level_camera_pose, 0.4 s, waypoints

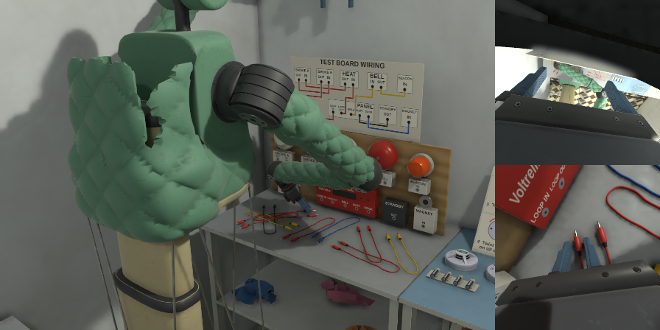R 198 904 1929, 58 82 0, 0 -1 -100, 24. L 330 109 2018, 0 100 0, 76 0 -65, 110. Camera 921, -2 34 94, 100 6 0
R550726732558582500500499400024 L583527755500600500576500435110

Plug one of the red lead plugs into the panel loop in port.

R550726732557582500500500400000 L583527754500600500576500435110
